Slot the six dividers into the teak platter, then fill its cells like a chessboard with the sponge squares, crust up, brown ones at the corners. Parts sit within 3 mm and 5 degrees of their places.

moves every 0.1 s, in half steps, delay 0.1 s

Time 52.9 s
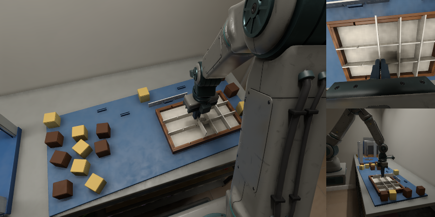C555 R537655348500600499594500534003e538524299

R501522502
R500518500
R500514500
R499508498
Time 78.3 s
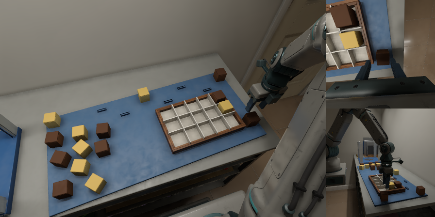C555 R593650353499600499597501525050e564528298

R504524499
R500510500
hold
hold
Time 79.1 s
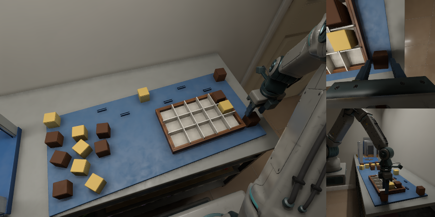C555 R594657352499600499597501524050e567531301

R500534500
R499520498
hold
hold
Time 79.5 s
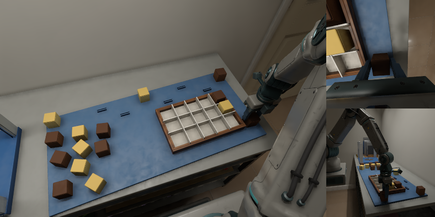C555 R594663352499600499597501524050e569535305

R500498500500500500497
hold
hold
R500500500500500500497
hold
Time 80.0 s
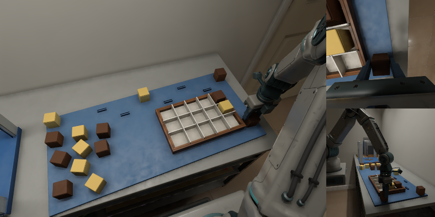C555 R594663352499600499597501524047e569535305

R500500500500500500497
hold
hold
R500500500500500500497
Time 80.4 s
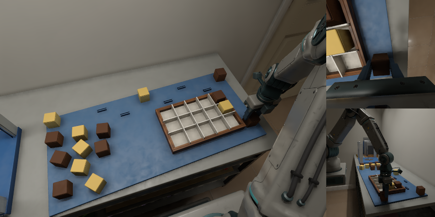C555 R594663352499600499597501524043e569535305

hold
hold
R500500500500500500497
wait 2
R500484500
R500464500500500500497
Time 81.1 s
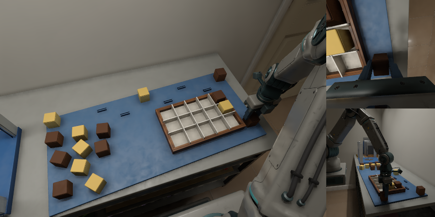C555 R594662352499600499597501524040e569535305

R494440499500498500500
R485426497500496500500
R463426496500492500500
R442438496500492500500
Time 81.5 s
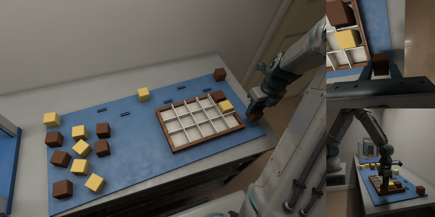C555 R592650352499600500597501526039e566529299

R427464495500492500500
R421488495500492500500
R435506493500492500500
R456510497
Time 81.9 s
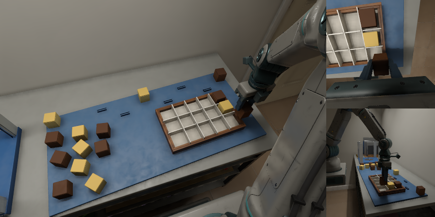C555 R577643351500600500595501532039e557522293

R479508499498498501500
hold
hold
R502500499
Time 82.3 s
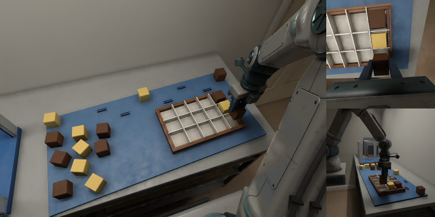C555 R573645351499600499594501533039e555522294

hold
hold
R499520498
R499540498
R500556500
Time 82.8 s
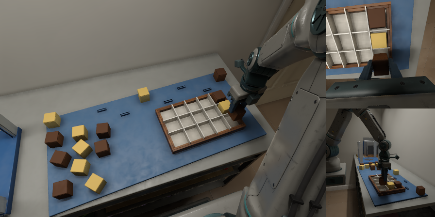C555 R573647350499600499594501533039e555523294

R500556500
R500546500
R500532500502500499509
R500516500
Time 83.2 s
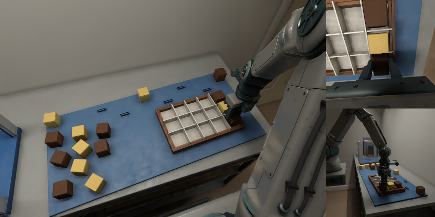C555 R573658351499600499594501533040e558528301

hold
hold
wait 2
R500476500
R500450500
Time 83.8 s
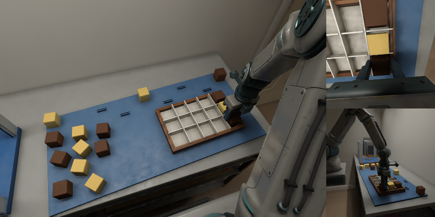C555 R573659350499600500594501533048e558529302

R491420502
R478406508500500500507
R444424520
R413456532
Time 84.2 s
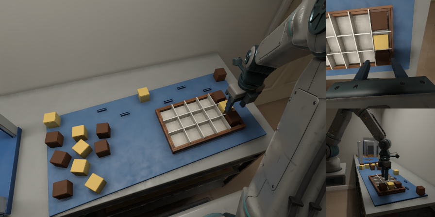C555 R570642352500600500594500533055e554522294

R394484540
R389496541
R391500540
R391502540
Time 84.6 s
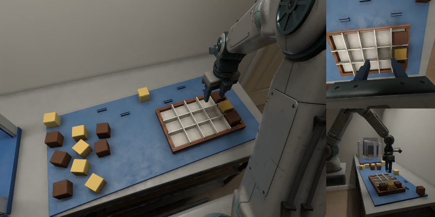C555 R549639359500600500594500533055e545521294

R389500541500502500500
R389500541
R389500541
R391502540
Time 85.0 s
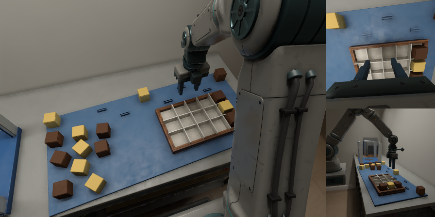C555 R526639368500600499595500532055e535524300

R391500540
R391500540
R391506540
R392516539
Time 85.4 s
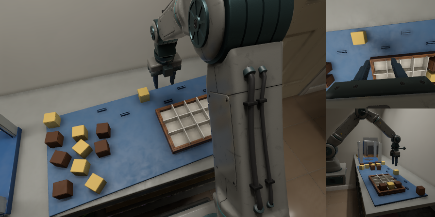C555 R503639376501600499595500532055e524530306

R405540536
R425564528
R456570515
R481558508
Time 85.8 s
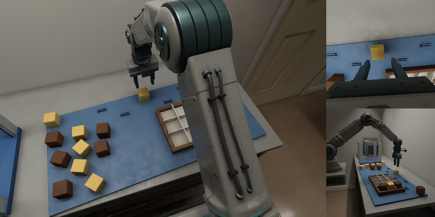C555 R485649383501600499595500532055e513542314

R497532503
R500512500
hold
hold
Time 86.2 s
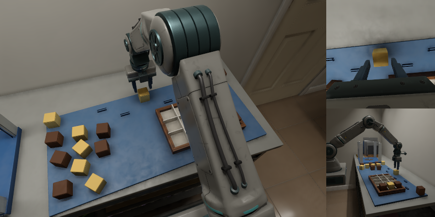C555 R483655384500600499595500532055e511547317

R500518500500500500497
R500536500
R500544500500500500497
R501534502
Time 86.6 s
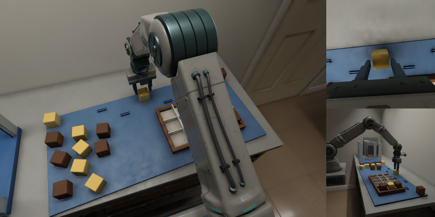C555 R483659384500600499595500532048e511548318

R502518499500500500497
R500506500
R500500500500500500497
hold
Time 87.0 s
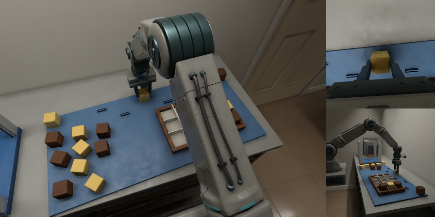C555 R483663384500600499595500532044e510551319

R500500500500500500497
hold
R500496500
R500480500500500500497
R502458499
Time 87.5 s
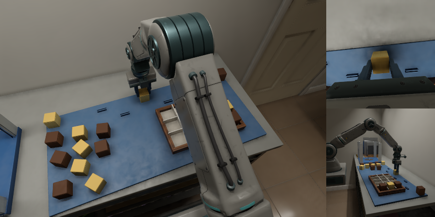C555 R483662384500600499595500532041e510551319

R509432498
R519416495500500500497
R543418493
R568436488
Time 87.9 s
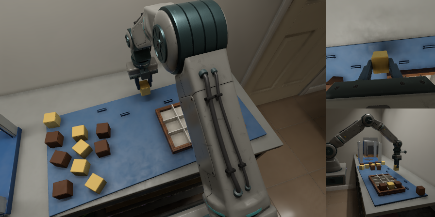C555 R486648383500600499595500532040e513544315

R590464483
R599488482500500500497
R603500481
R604500482
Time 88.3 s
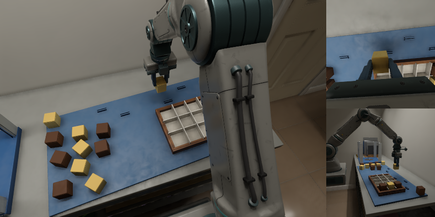C555 R505642380500600500595500532039e522534309

R604498482
R603498481
R603500481500498500500
R604500482
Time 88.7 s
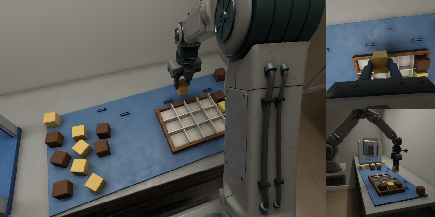C555 R526641376500600500595500532038e533530306

R603504481
R596508481
R574514486499500498500
R548520492
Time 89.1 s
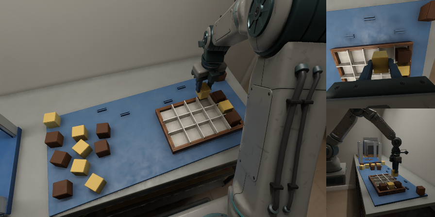C555 R547643372500600500594500533038e542528304

R523514497
hold
hold
hold
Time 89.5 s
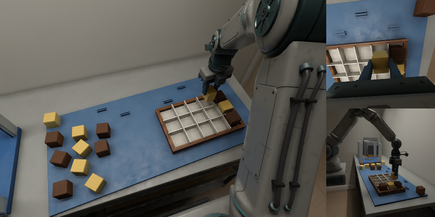C555 R551645371500600499594500533038e545529305

R498520501
R500540500
R500556500
R500556500
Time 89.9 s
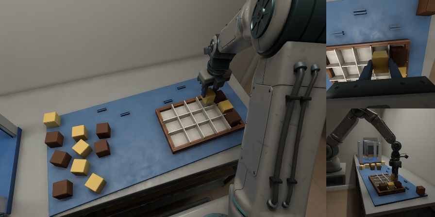C555 R551650371500600499594500533038e545531307

R500546500
R500532500500500500509
R500516500
hold
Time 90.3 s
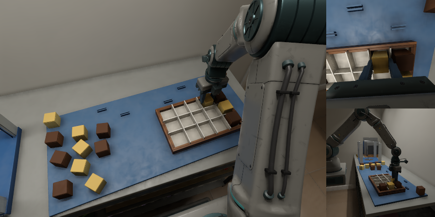C555 R551659371500600499594500533048e546535312

hold
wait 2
R500480500
R500458500
R501428502
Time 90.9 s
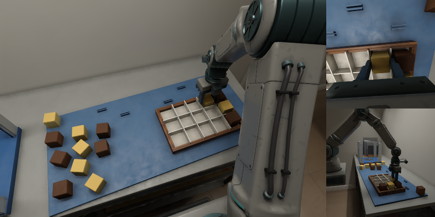C555 R551658371500600499594500533047e546535312

R505414509500502500507
R519422536500504500500
R536446563500506500500
R548474584498506501500
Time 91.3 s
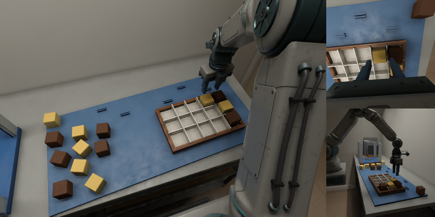C555 R552642374500600500595500532047e546529306

R551492590498506501500
R550500593500508500500
R550504593502508499500
R552510592502506499500
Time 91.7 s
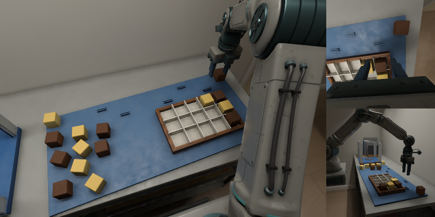C555 R563639393500600499596501527054e550540316

R548522587500506500500
R539548574501508502500
R531568557503508500500
R519566533
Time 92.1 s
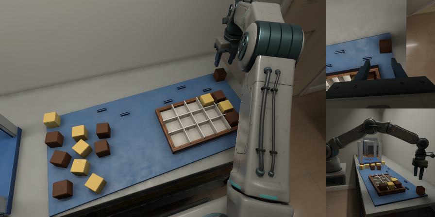C555 R572644410499600498598501522054e555561328

R508550516502502499500
R501526504502502499500
R498510501
hold
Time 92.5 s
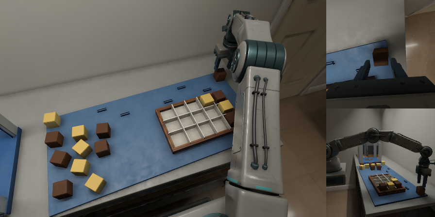C555 R575655415499600499598501519054e557573333

hold
R503518500500500500497
R503536500
R503542500
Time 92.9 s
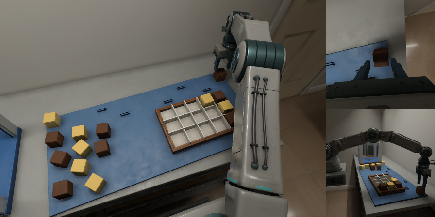C555 R575656415500600499598500519054e557573333

R500534500
R500518500
R500506500500500500497
R500500500
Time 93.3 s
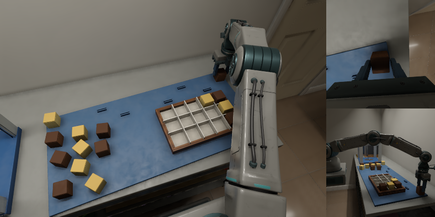C555 R575663415500600499598501519051e557577334

R499500498500500500497
hold
R500500500500500500497
hold
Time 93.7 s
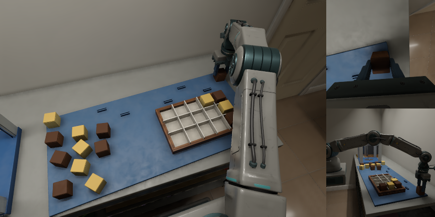C555 R575663415500600499598501519045e557577334

R500500500500500500497
hold
hold
R500500500500500500497
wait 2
R500480500500500500497
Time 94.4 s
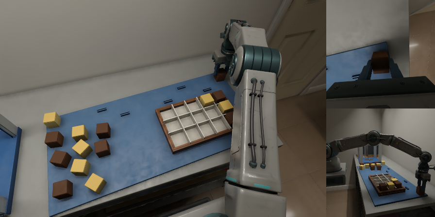C555 R575663415500600499598501519041e557577334

R500456497
R498426491500498500500
R494410479500496500500
R485418456500496500497
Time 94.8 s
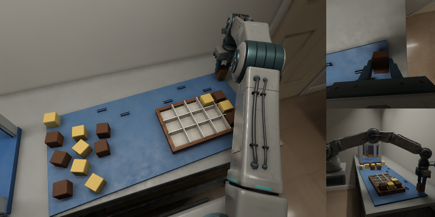C555 R575655414500600499598501520039e557571332

R475438428500494500500
R469466409500494500500
R467486400500494500500
R466500399498494501500
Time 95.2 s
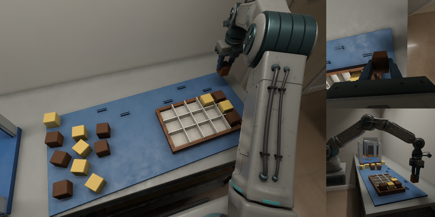C555 R571642404500600500597500523039e554549322

R465500397498494501500
R465500397500492500500
R465500397500492500500
R463502398497494500500
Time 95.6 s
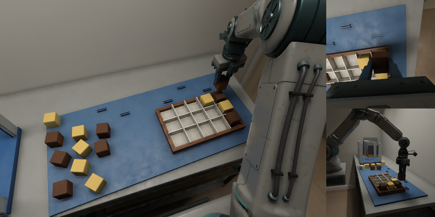C555 R563641380500600500596500528038e551533308

R466508404497494500500
R473514426
R484520451498496501500
R494514477
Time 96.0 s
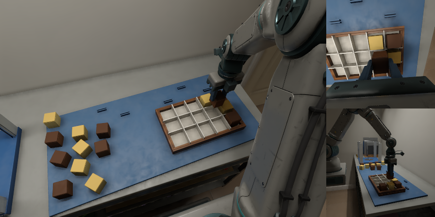C555 R556643360500600500595500532038e547523298

hold
hold
hold
R501520502
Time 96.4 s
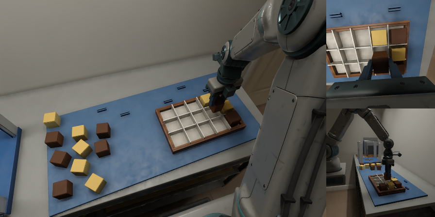C555 R556645357500600499594501534038e547523297

R500540500
R500556500
R500558500
R500548500
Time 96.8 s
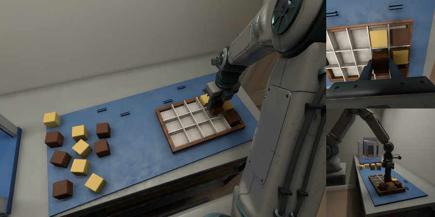C555 R556650358499600499594501533038e548526301

R500532500500500500509
R500514500
hold
hold
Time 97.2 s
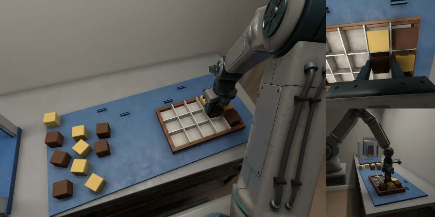C555 R556659358499600499594501533047e549530306

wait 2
R500478500
R499452498
R493422495500498500500
R484408490500496500507
